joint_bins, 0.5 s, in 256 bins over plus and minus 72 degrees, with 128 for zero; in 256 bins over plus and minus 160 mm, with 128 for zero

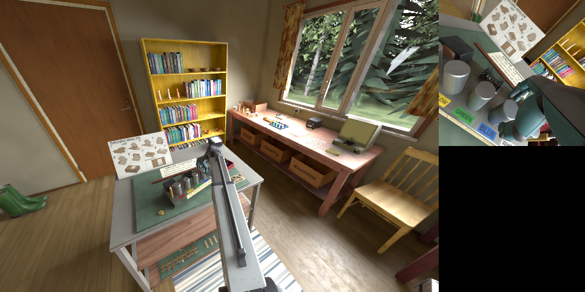R joints 30 94 158 23 -64 -40, 712 -292 136, 0 0 -100, 100 9 0, 55, tips 15 12 122, 24 82 123, 6 82 123, -8 29 74, -18 31 64. Torso joints 588. Base. Camera 24 113 797, 67 -54 -51, -63 -78 0

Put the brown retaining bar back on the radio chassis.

125 134 138 125 124 134 114 128 135 128 128 123 128 128 121 128 128 129 130 128 128 131 128 128 128 128
